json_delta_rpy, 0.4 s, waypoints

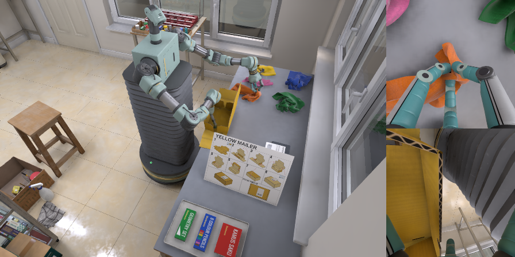R 330 -16 778, -29 6 -95, -87 39 29, 142, tips 0 -109 127, 96 55 129, -96 55 129. L 620 370 813, 34 2 -94, 94 -4 34, 4, tips 0 11 146, 4 -5 149, -11 -7 145. Base. Camera 752 -1171 2036, -27 61 -75, 93 37 -3

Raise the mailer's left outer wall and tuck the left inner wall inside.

{"right": {"position": {"x": -8.6, "y": -5.3, "z": -12.3}, "rotation": {"roll": 0.5, "pitch": 6.3, "yaw": -1.9}, "thumb": {"thumb_x": 0.0, "thumb_y": 3.2, "thumb_z": 1.8}, "index": {"index_x": -0.9, "index_y": -0.6, "index_z": 0.5}, "middle": {"middle_x": 0.1, "middle_y": 0.0, "middle_z": 0.1}}, "left": {"position": {"x": 10.1, "y": -1.6, "z": -20.9}, "rotation": {"roll": 0.2, "pitch": -0.2, "yaw": 0.0}, "grip": 0.24, "thumb": {"thumb_x": 0.0, "thumb_y": -27.5, "thumb_z": -18.8}, "index": {"index_x": -36.4, "index_y": 24.1, "index_z": -37.5}, "middle": {"middle_x": 30.0, "middle_y": 17.6, "middle_z": -24.8}}, "base": {"forward": -0.1, "left": 0.2, "turn_left": 0.1}}
